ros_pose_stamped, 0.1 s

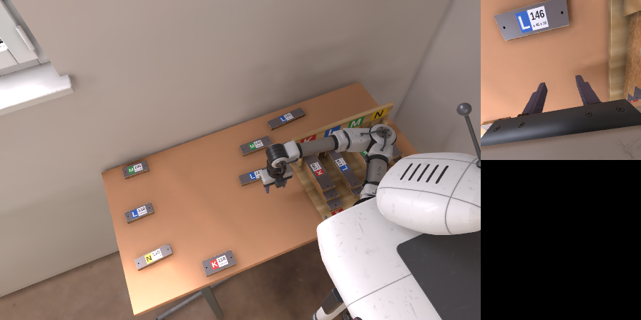R 587 115 97, 0 -1 -100, -3 -100 1, 56. Base. Camera 11 433 1322, 51 -17 -84, -38 -93 -5
pose: {position: {x: 0.5867, y: 0.1145, z: 0.0970}, orientation: {x: 1.000, y: -0.016, z: 0.001, w: 0.004}}
gripper: {position: 0.0564}
base: {forward: 0.0000, left: 0.0000, turn_left: 0.000}

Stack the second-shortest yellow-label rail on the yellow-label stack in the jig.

pose: {position: {x: 0.5817, y: 0.1688, z: 0.0950}, orientation: {x: 0.998, y: -0.059, z: 0.002, w: 0.000}}
